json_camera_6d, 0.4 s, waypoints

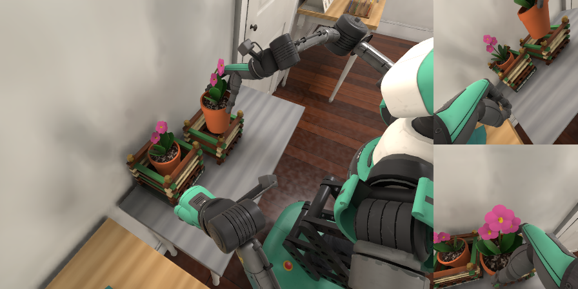R 8 -136 656, -44 75 49, -50 -66 56, 90, tips 14 -6 124, 24 102 126, 6 98 125, -10 42 56, -22 42 51. L -31 164 520, 0 61 79, 68 58 -45, 0, tips 12 -39 123, 19 -49 125, 6 -44 68, -10 -41 61, -21 -40 55. Base. Camera 1514, 0 -61 -79
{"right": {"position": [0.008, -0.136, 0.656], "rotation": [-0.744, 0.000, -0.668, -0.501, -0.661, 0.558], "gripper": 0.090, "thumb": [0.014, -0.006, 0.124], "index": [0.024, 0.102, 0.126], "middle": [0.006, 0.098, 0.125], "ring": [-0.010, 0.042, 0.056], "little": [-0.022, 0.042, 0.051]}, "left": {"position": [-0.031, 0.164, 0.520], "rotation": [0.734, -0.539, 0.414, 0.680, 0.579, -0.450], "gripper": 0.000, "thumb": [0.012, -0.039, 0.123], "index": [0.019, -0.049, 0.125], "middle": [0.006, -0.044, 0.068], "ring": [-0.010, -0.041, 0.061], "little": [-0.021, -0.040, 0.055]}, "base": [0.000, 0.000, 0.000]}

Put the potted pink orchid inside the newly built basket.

{"right": {"position": [-0.002, -0.178, 0.694], "rotation": [-0.747, -0.010, -0.665, -0.489, -0.669, 0.560], "gripper": 0.075, "thumb": [0.018, 0.022, 0.126], "index": [0.023, 0.091, 0.129], "middle": [0.006, 0.086, 0.125], "ring": [-0.011, 0.043, 0.056], "little": [-0.022, 0.042, 0.051]}, "left": {"position": [-0.031, 0.164, 0.520], "rotation": [0.734, -0.539, 0.414, 0.680, 0.579, -0.450], "gripper": 0.000, "thumb": [0.014, -0.043, 0.122], "index": [0.019, -0.051, 0.125], "middle": [0.006, -0.044, 0.069], "ring": [-0.010, -0.042, 0.061], "little": [-0.021, -0.040, 0.055]}, "base": [0.000, 0.000, 0.000]}
